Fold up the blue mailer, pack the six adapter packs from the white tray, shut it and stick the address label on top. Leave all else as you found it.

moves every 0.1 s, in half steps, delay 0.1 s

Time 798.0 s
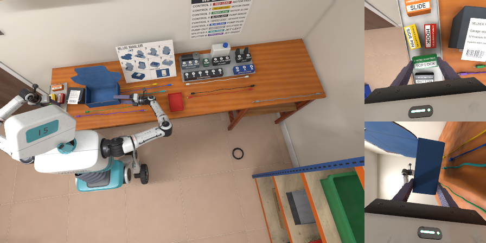C571 R376823407400501505501600500073e473794341 L254834399498599513598500518080e216764326

L512386503
L533408508
L558436515
L587464523500502500500e541464556
L610486528500504500500
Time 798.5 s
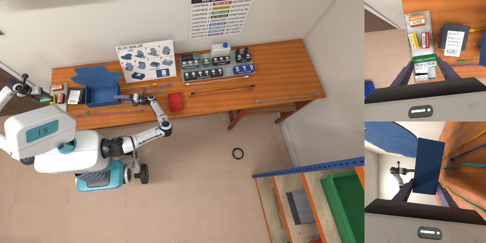C571 R376823407400501505501600500073e473794341 L261807401497599512598500518080e221754332

L621496530
L625500532499502498500
L627500531500504497500
L629500527e583482563
L627500521502504499500e589482557
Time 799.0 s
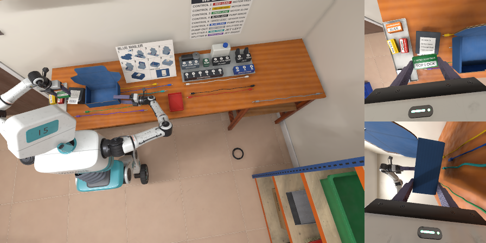C571 R376823407400501505501600500073e473794341 L294805409498599511599501515080e239748352

L627500518e594486550
L629502514502502499500
L628500513
L627498511
L623500512
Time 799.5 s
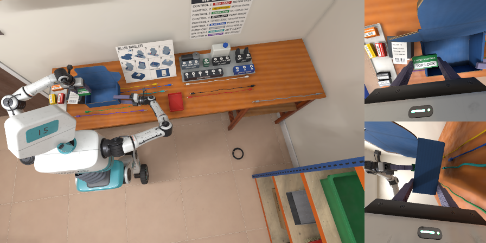C571 R376823407400501505501600500073e473794341 L333806413498599511599501513080e274745367

L609504510
L590510508
L560530508
L534554505
L514574502
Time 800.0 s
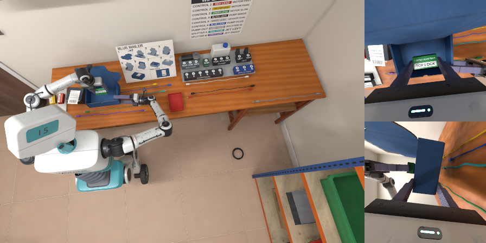C571 R376823407400501505501600500073e473794341 L357810415498599512599501513080e294749369

L503582500
L498572501
L498554501500500500510
L500528500
L500508500
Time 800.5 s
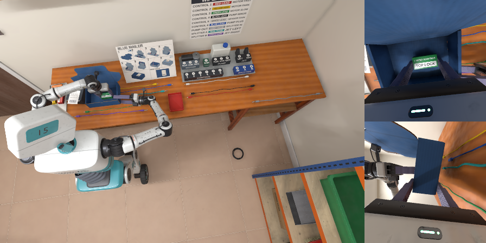C571 R376823407400501505501600500073e473794341 L358828415498599512599500513080e293757371

hold
hold
hold
L500468500
L500436500
R500498500 L497418500
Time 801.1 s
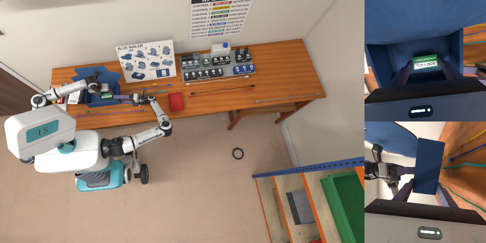C571 R376823407400501505501600500073e473794341 L358824416498599512599500513090e293754371

L493418498e501454487
L473434497
L449456495
L421480493
L397494491
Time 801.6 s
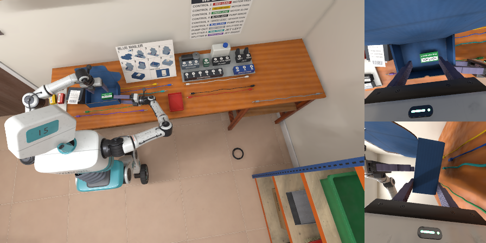C571 R376823407400501505501600500073e473794341 L350807415498599512599500513090e283745368

L381502490500500500500
L376504489501498502500
L376504489501496502500
L374504491503494500500e399504457
L374508493504492502500e405508451
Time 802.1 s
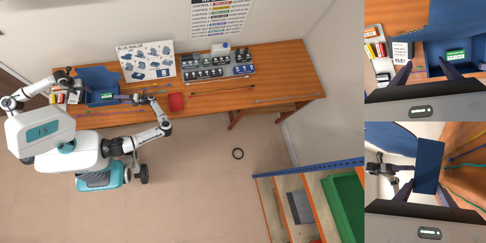C571 R376823407400501505501600500073e473794341 L317808413498599514599500515090e253746360

L374514498504492502500e416512450
L379524507504492502500
L379532511505492504462
L379536514505492504500
L379536514504492502500
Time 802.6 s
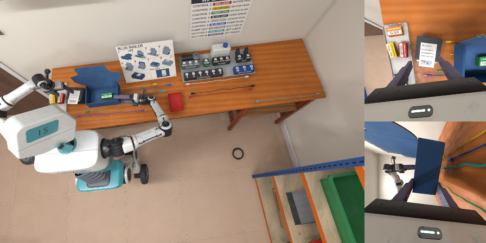C571 R376823407400501505501600500073e473794341 L283814414496598519598500522090e232753346

L379536514504492502500
L382536515505492504500e461522454
L388536513504494502500e469520461
L399536512504496502500e474520464
L423544507
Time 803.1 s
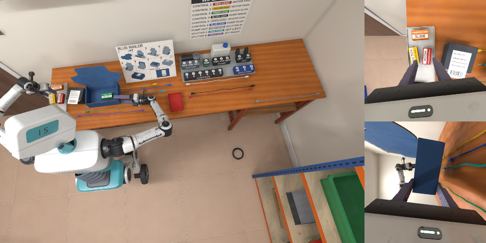C571 R376823407400501505501600500073e473794341 L254823418494597522596500528052e223758336

L449544505
L475528503
hold
hold
L500498500
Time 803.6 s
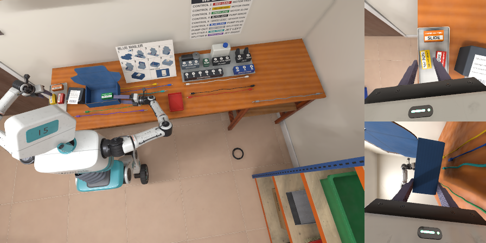C571 R376823407400501505501600500073e473794341 L242831419493597523596500528052e220762333

L498504501
L500524500
L500546500
L500556500
L501554502502500499500
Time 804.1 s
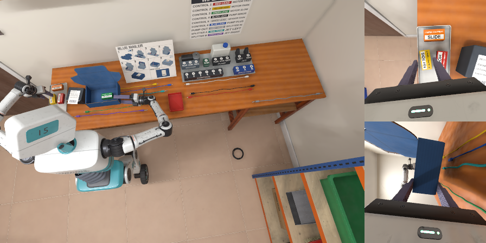C571 R376823407400501505501600500073e473794341 L242838419493597523596501528052e220765334

L500546500
L499536498
L500520500
L501506502
hold
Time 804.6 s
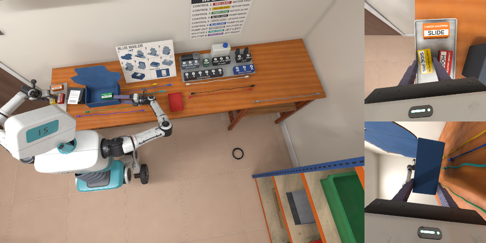C571 R376823407400501505501600500073e473794341 L242847419493597523596500528052e220768334

L499500498500502500482
hold
hold
hold
hold
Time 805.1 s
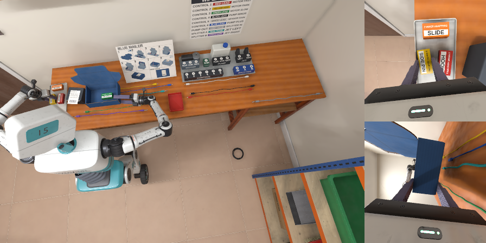C571 R376823407400501505501600500073e473794341 L242847419493597524596500528040e220768334

hold
hold
L500500500500500500490
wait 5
L500470500
L500436500
L501406502
L502390499e503458498
L502384499
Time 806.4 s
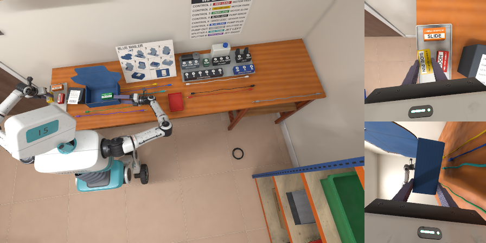C571 R376823407400501505501600500073e473794341 L242835419493597524596500527040e220764333

L507388500
L526408498
L548430495498504501500
L576456492500506500500
L600478491500506500500
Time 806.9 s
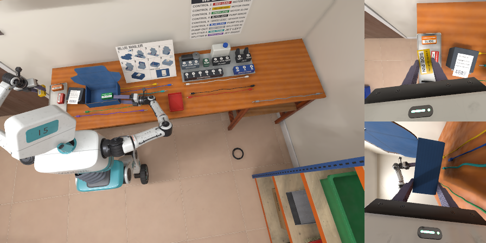C571 R376823407400501505501600500073e473794341 L247808418493597523596500526040e222755334

L613494489500508500500e529478533
L622498487499510498500e536476538
L624498486499508498500e542480544
L624500486499508498500e547482547
L623502489500510497500e554480547
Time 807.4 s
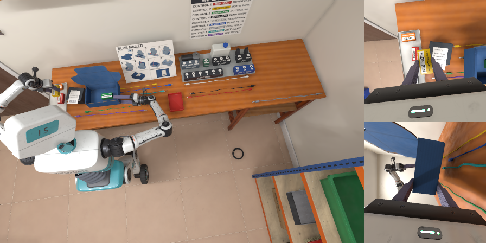C571 R376823407400501505501600500073e473794341 L281805415495597524598501519040e234748347

L624500493502508499500e564482550
L623498499500506500500e575488554
L624500503499506498500e583488553
L619500510
L611500513
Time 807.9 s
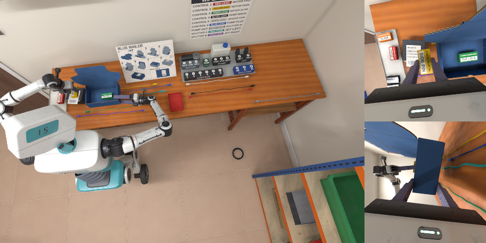C571 R376823407400501505501600500073e473794341 L312805413496597523599501513040e251744358

L597504511
L578514508
L549536506
L525560504
L510574503502500499500
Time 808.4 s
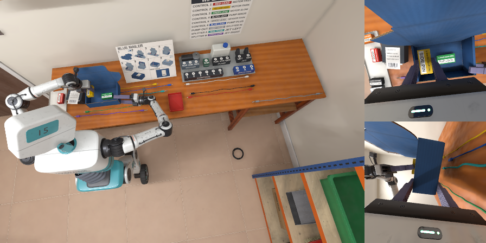C571 R376823407400501505501600500073e473794341 L336811416497597523599500513040e271747367

L503578500
L500566500
L498550501500500500510
L500526500
hold
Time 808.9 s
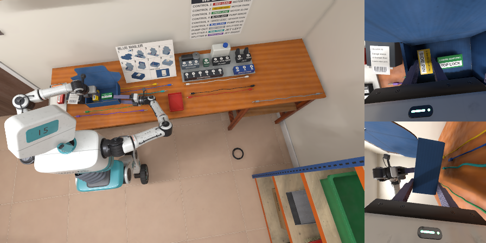C571 R376823407400501505501600500073e473794341 L337828416497597524599500513040e271754369

L499500498
hold
hold
hold
L500468500e501478494
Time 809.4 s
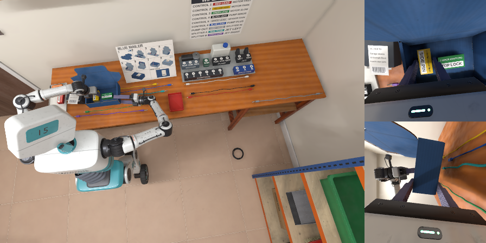C571 R376823407400501505501600500073e473794341 L337829416497597524599500513050e271754369

L500436500
L500418500
L493418500
L476434498
L454456494
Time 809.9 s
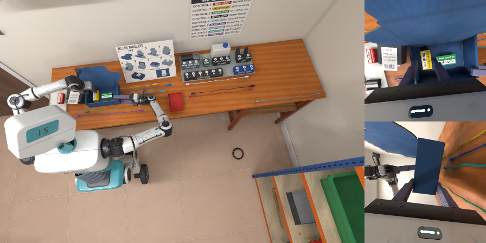C571 R376823407400501505501600500073e473794341 L335809416497597524599500513050e269745366

L424480491
L402496488
L386504487
L380508491500498500500e410510452
L384516511498496501500
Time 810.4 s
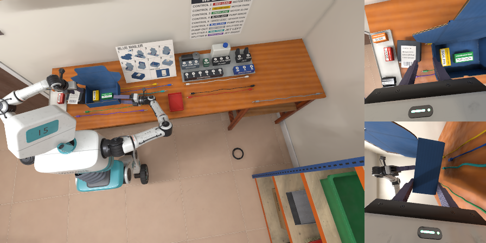C571 R376823407400501505501600500073e473794341 L308808413497597525599499513050e246746356

L389522532498494501500
L394530548498494501500
L394532555500494500540
L394534558501494502540
L395534560501494502540
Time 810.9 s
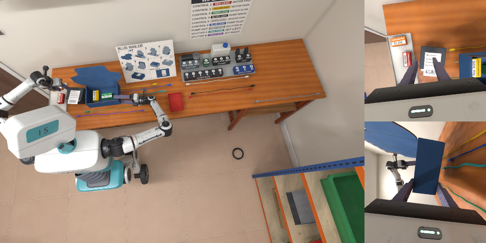C571 R376823407400501505501600500073e473794341 L281814425497597524598499518052e236752351

L398534560501494502530
L398532557501494502500e501516504
L404534555501496502500
L415534550501496502500
L437540539
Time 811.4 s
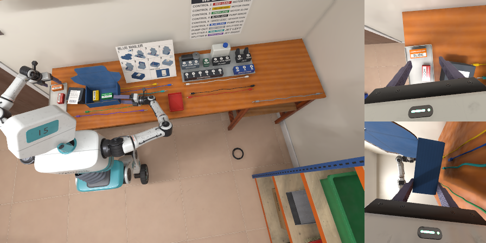C571 R376823407400501505501600500073e473794341 L253824440495597523598500522093e236759352

L460542527
L481526514
L495508506
hold
hold
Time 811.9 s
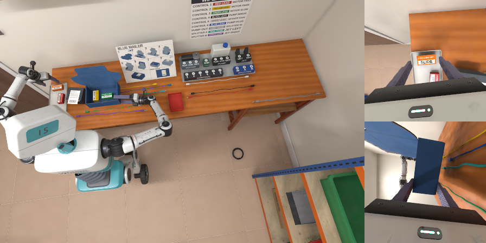C571 R376823407400501505501600500073e473794341 L246831445494597523597500523093e238764355

L503524500500504500500
L503546500500508500500
L501558502
L500556500502504499500
L502548499
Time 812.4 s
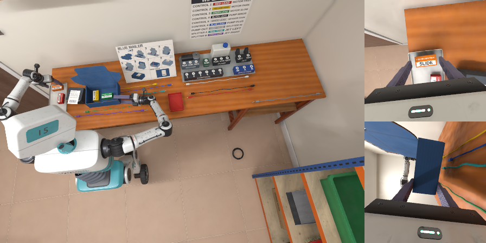C571 R376823407400501505501600500073e473794341 L246842445496597524598500519093e238769355

L500536500
L501520502
hold
hold
L500498500500500500481
hold
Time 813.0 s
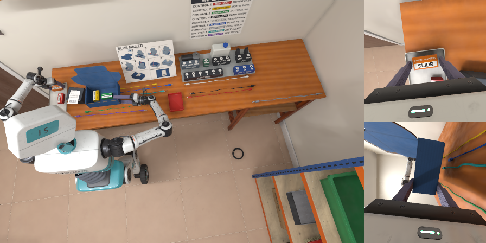C571 R376823407400501505501600500073e473794341 L246847445496597524598500518093e238771355

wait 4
L500500500500500500492
hold
hold
L502468499
L502432499
